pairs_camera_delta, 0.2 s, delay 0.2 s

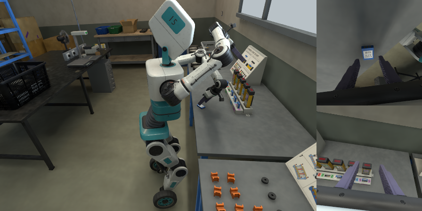R 536 -305 1113, 74 61 28, -12 53 -84, 59. L 352 -25 1361, -25 45 86, -85 32 -42, 56. Base. Camera 1595, -6 -85 -53

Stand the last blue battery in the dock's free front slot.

R: position x=+0 y=+0 z=+0 rotation rx=+0.0 ry=+0.0 rz=+0.1 | L: position x=+3 y=+17 z=+13 rotation rx=-0.2 ry=+3.2 rz=+2.1 | base forward=+0 left=+0 turn_left=+0.0
